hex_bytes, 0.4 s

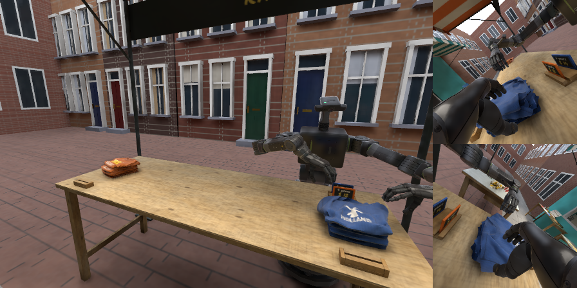R 505 378 878, 16 98 -12, 78 -21 -59, 60, tips 15 10 125, 21 85 126, 4 84 125, -12 85 121, -28 87 109. L 744 425 742, -47 85 22, 77 52 -36, 71, tips 15 -4 125, 21 -90 126, 4 -90 125, -13 -90 122, -27 -90 109. Base. Camera 545, 0 22 98, 100 0 0

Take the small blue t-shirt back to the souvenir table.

80080080080080080060D8008008008008008008008008008008008008008008007F57F588481180B81B3AD7FF8158008017E98007FF7E98007FF7E98008057E17FA800800800
